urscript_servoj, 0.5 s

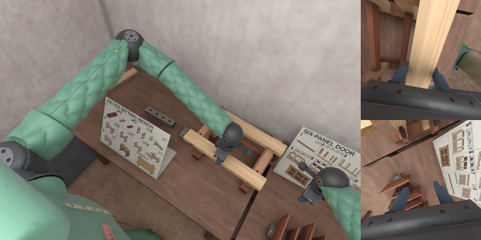R joints 98 60 -115 106 -97 66 137, 762 -389 283, 14 1 -99, 99 1 14, 63. L joints 93 22 -111 108 86 -70 3, 657 -54 259, 0 0 -100, -99 -12 0, 58. Torso joints 876. Base. Camera 234 -222 1193, 38 40 -83, 71 -70 -1
servoj([1.7086, 1.0526, -2.0081, 1.8468, -1.6985, 1.1449, 2.3871]) # right
rq_move(110) # right
servoj([1.6235, 0.3842, -1.9385, 1.8885, 1.5029, -1.2238, 0.0540]) # left
rq_move(121) # left
set_torso([0.876])
set_base([0.000, 0.000, 0.0000])

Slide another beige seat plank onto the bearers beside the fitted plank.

servoj([1.7078, 1.0538, -2.0014, 1.8478, -1.6971, 1.1511, 2.3862]) # right
servoj([1.6291, 0.3836, -1.9391, 1.8775, 1.5117, -1.2227, 0.0420]) # left
rq_move(144) # left
set_torso([0.874])
set_base([0.000, 0.000, 0.0001])
